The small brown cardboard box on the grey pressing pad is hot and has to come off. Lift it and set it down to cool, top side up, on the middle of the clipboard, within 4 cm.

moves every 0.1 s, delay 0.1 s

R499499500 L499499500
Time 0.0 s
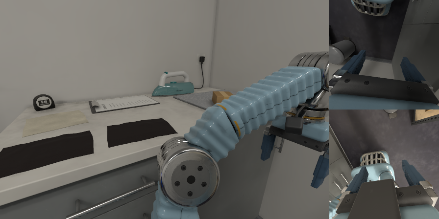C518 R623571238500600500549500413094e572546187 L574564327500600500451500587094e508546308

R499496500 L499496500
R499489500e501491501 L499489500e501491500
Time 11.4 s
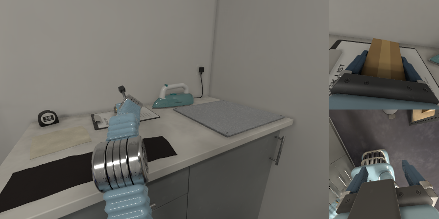C518 R625571242500600500551500414094e575546189 L440563443461534586591500542083e477550315

hold
hold
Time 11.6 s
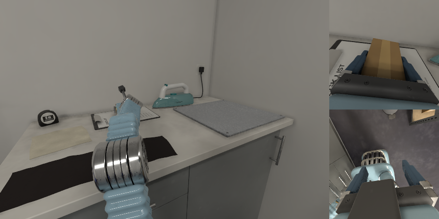C518 R625571242500600500551500414094e575546189 L440563443461534585591500542083e477550315

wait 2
L499498499500500500512
hold
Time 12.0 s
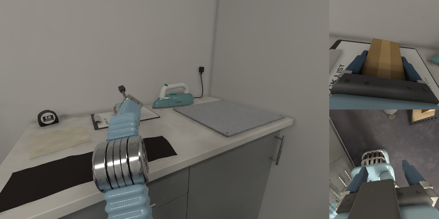C518 R625571242500600500551500414094e575546189 L440563443461534585591500542092e478550315

hold
L500498498
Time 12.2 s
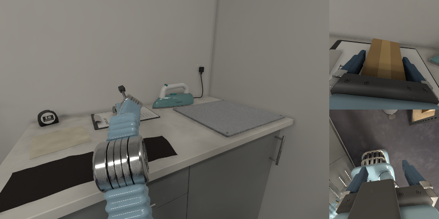C518 R625571242500600500551500414094e575546189 L440563443461534585591500542094e478550315

L501496496
L503491492
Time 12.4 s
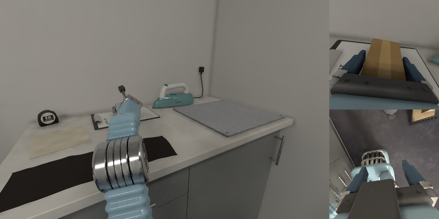C518 R625571242500600500551500414094e575546189 L440563443461534585591500542094e477549314

L505484487
L508475479
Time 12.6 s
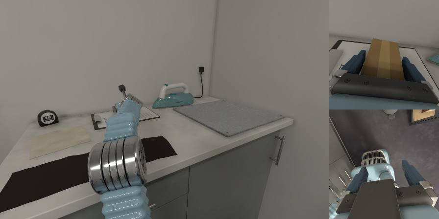C518 R625571241500600500551500414094e575546189 L441560441461534585591500542094e475549312

L510469474
L511465471
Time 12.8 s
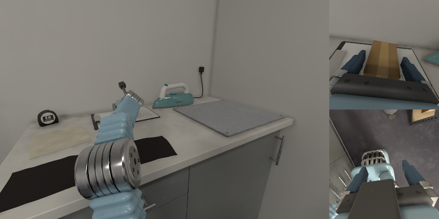C518 R625571241500600500551500414094e575546189 L443555436461534586591500542094e471548307

L510468473
L508474478
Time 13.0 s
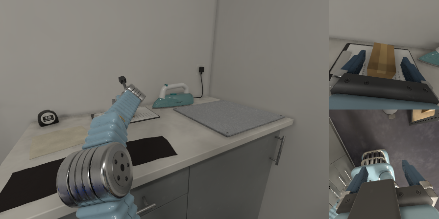C518 R625571242500600500551500414094e575546189 L446547430461534586591500542094e468548303

L506482484
L503490492
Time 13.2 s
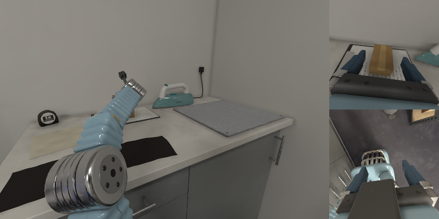C518 R625571242500600500551500414094e575546189 L447545428461534585591500542094e466548302

hold
L499498499
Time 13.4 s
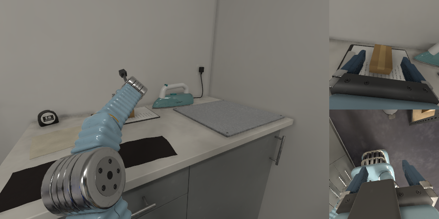C518 R625571242500600500551500414094e575546189 L447544428461534585591500542094e466548301

hold
L499498498
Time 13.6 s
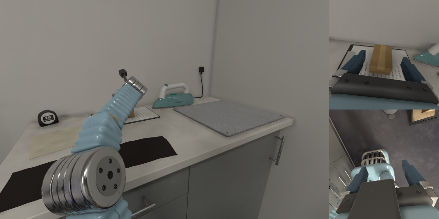C518 R625571242500600500551500414094e575546189 L447544428461534585591500542094e466548301

hold
hold
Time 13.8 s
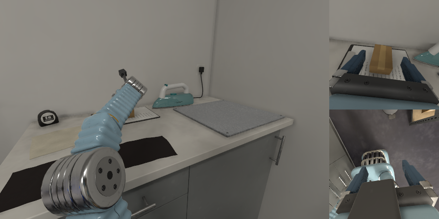C518 R625571242500600500551500414094e575546189 L447544427461534585591500542094e466548301

hold
hold
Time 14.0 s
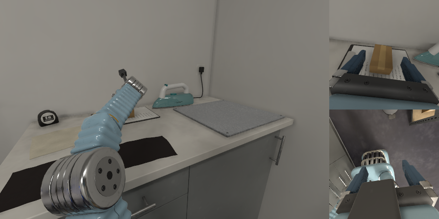C518 R625571242500600500551500414094e575546189 L447544427461534585591500542094e466548301

hold
hold
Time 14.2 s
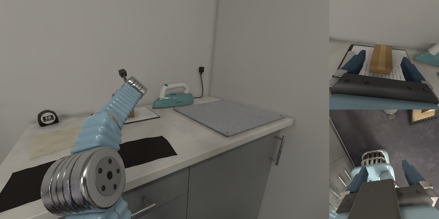C518 R625571242500600500551500414094e575546189 L447544427461534585591500542094e466548301

done
